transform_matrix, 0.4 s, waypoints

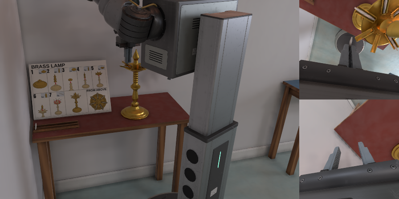R 466 -362 866, 31 -8 -95, -61 75 -26, 46. L 398 24 1048, -1 1 -100, -18 -98 -1, 5. Base. Camera -706 910 1496, 66 -62 -42, -67 -74 4
right matrix: -0.731 -0.610 0.306 0.466 -0.657 0.750 -0.076 -0.362 -0.183 -0.257 -0.949 0.866; gripper: 0.046
left matrix: 0.984 -0.180 -0.011 0.398 -0.180 -0.984 0.013 0.024 -0.013 -0.011 -1.000 1.048; gripper: 0.005
base: 0.000 0.000 0.000

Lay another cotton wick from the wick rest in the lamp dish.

right matrix: -0.731 -0.610 0.306 0.466 -0.657 0.750 -0.076 -0.362 -0.183 -0.256 -0.949 0.866
left matrix: 0.985 -0.168 -0.030 0.388 -0.168 -0.986 0.006 -0.059 -0.031 -0.001 -1.000 1.034; gripper: 0.001
